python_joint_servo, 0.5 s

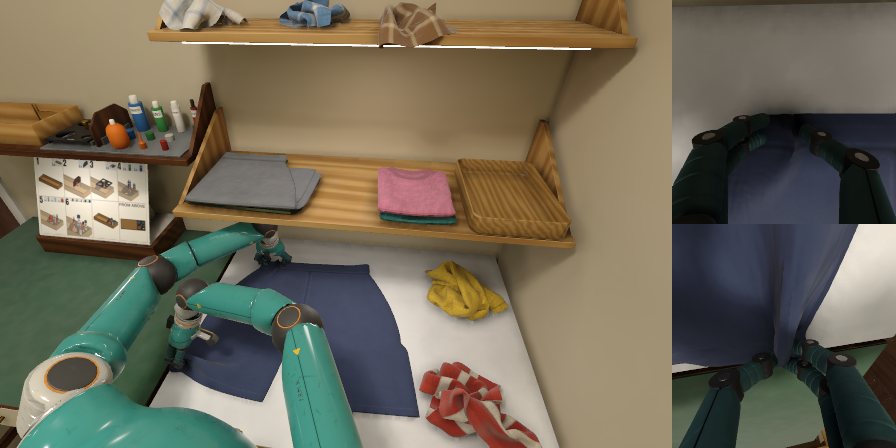R joints 125 -9 -89 57 -65 59 70, 304 333 800, -23 29 -93, -95 -29 15, 0, tips 0 -10 146, 12 8 146, -12 4 147. L joints 91 52 -55 65 -122 82 -42, 706 306 801, 30 18 -93, 29 -95 -9, 34, tips 0 26 145, 12 -24 147, -12 -27 147. Torso joints 385. Base. Camera 26 -250 1601, 72 34 -60, 42 -91 -1
right.servo_j([2.184, -0.156, -1.560, 0.994, -1.137, 1.037, 1.213])
right.gripper.move(0.000)
right.move_thumb(0.000, -0.010, 0.146)
right.move_index(0.012, 0.008, 0.146)
right.move_middle(-0.012, 0.004, 0.147)
left.servo_j([1.585, 0.910, -0.953, 1.133, -2.127, 1.426, -0.742])
left.gripper.move(0.034)
left.move_thumb(0.000, 0.026, 0.145)
left.move_index(0.012, -0.024, 0.147)
left.move_middle(-0.012, -0.027, 0.147)
torso.move(0.385)
base.move(0.000, 0.000, 0.000)

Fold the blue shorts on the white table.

right.servo_j([2.182, -0.159, -1.562, 0.990, -1.137, 1.037, 1.211])
right.move_thumb(0.000, 0.018, 0.128)
right.move_index(0.012, -0.013, 0.135)
right.move_middle(-0.012, -0.019, 0.134)
left.servo_j([1.607, 0.877, -0.980, 1.107, -2.153, 1.447, -0.736])
left.gripper.move(0.019)
left.move_thumb(0.000, 0.018, 0.146)
left.move_index(0.012, -0.014, 0.147)
left.move_middle(-0.012, -0.018, 0.147)
